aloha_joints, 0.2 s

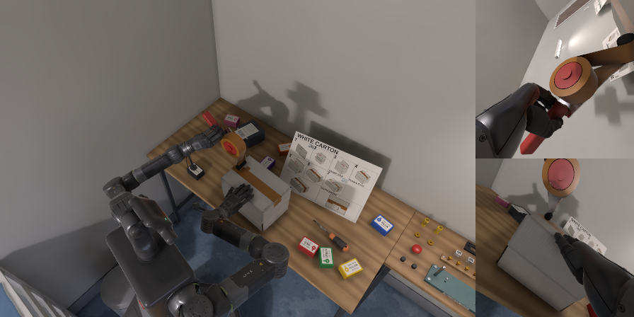R joints 76 2 -103 108 10 -91 99, 419 135 938, 41 11 -90, 88 23 43, 30, tips 55 104 75, 27 144 97, 5 153 102, -17 145 98, -40 124 84. L joints 0 54 7 111 0 11 -6, 524 377 1152, 98 17 9, -10 84 -53, 17, tips 15 -31 124, 22 -65 126, 4 -61 124, -12 -57 121, -27 -59 109. Torso joints 325. Base. Camera -23 -523 2273, 36 51 -78, 79 -61 -3
[0.004, 0.940, 0.129, 1.945, -0.006, 0.191, -0.097, 0.18, 0.015, -0.031, 0.124, 0.022, -0.065, 0.126, 0.004, -0.061, 0.124, -0.012, -0.057, 0.121, -0.027, -0.059, 0.109, 1.331, 0.035, -1.794, 1.890, 0.169, -1.580, 1.724, 0.31, 0.055, 0.104, 0.075, 0.027, 0.144, 0.097, 0.005, 0.153, 0.102, -0.017, 0.145, 0.098, -0.040, 0.124, 0.084, 0.325, 0.000, 0.000, 0.000]

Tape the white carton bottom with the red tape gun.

[-0.009, 0.991, 0.153, 1.935, 0.007, 0.200, -0.075, 0.02, 0.010, -0.059, 0.112, 0.020, -0.042, 0.118, 0.004, -0.057, 0.123, -0.012, -0.055, 0.121, -0.027, -0.059, 0.109, 1.327, 0.038, -1.789, 1.883, 0.197, -1.563, 1.715, 0.15, 0.055, 0.104, 0.075, 0.026, 0.142, 0.098, 0.005, 0.145, 0.109, -0.016, 0.140, 0.103, -0.040, 0.124, 0.084, 0.324, 0.000, 0.000, -0.001]
